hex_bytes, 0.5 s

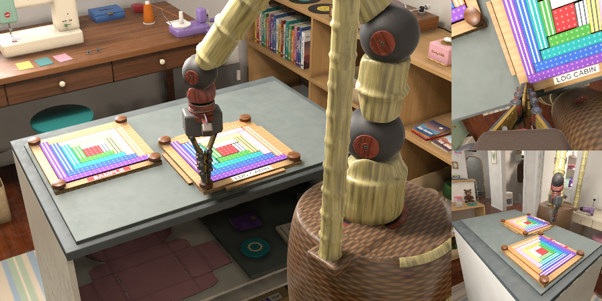R -79 852 1373, 0 100 0, 97 0 23, 0. Base. Camera 920, -2 50 87, 100 3 0

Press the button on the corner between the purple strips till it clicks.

8008028D1800800800FF4800800800
